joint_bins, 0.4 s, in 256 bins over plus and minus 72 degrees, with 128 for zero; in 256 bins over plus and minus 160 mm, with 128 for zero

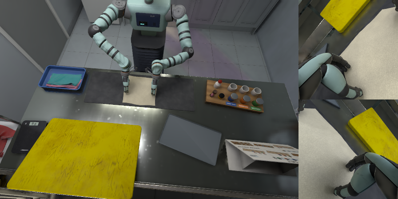R joints 96 45 -100 90 -143 61 -111, 605 -112 21, 0 0 -100, 100 0 0, 53, tips 13 7 105, 18 72 106, 3 72 106. L joints 64 33 -51 87 59 -93 86, 608 89 20, 0 0 -100, -100 0 0, 54, tips 12 -6 105, 17 -72 105, 3 -72 105. Torso joints 228. Base. Camera 1195 96 1055, -44 -3 -90, -9 100 1

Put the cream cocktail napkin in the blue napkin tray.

127 127 128 127 127 127 129 169 128 128 128 128 128 128 128 128 128 128 128 128 127 127 129 128 171 128 128 128 128 128 128 128 128 128 128 128 128 128
